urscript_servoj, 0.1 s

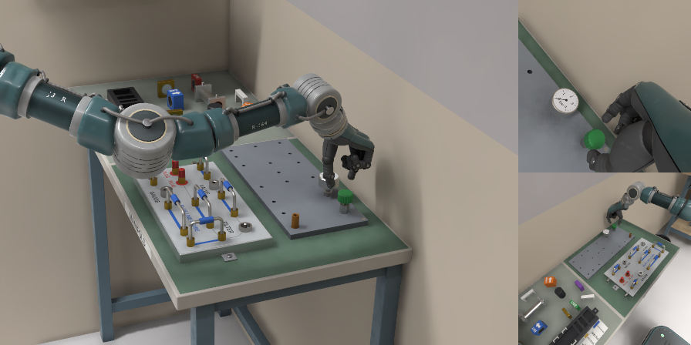R joints 66 34 -49 50 65 -61 -13, 745 -271 75, -2 1 -100, 95 32 -1, 25, tips 15 19 124, 15 74 125, 7 43 74, -10 40 66, -22 39 59. Torso joints 691. Base. Camera 8 -1581 840, 35 82 -45, 92 -38 2
servoj([1.1445, 0.5867, -0.8506, 0.8770, 1.1393, -1.0590, -0.2260])
rq_move(189)
set_thumb([0.015, 0.019, 0.124])
set_index([0.015, 0.074, 0.125])
set_middle([0.007, 0.043, 0.074])
set_ring([-0.010, 0.040, 0.066])
set_little([-0.022, 0.039, 0.059])
set_torso([0.691])
set_base([0.000, 0.000, 0.0000])

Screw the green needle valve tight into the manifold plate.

servoj([1.1663, 0.5588, -0.8478, 0.7962, 1.1436, -1.0431, -0.2835])
rq_move(190)
set_index([0.015, 0.075, 0.125])
set_little([-0.021, 0.039, 0.059])
set_base([0.000, 0.000, 0.0003])
